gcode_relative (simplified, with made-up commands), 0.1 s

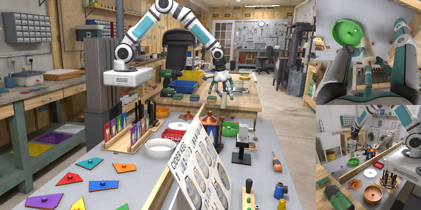R 640 136 223, 17 19 -97, 62 74 26, 34, tips 0 -23 146, 91 -30 145, 15 21 146, -16 22 146, -91 -30 145. Base. Camera 718 -1434 554, -29 92 -26, 95 30 1

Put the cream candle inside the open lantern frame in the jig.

G91 G1 X0.3 Y-0.1 Z-0.2 A0.0 B0.0 C0.0 S19.1
M100 (base) -26.8 3.9 0.0
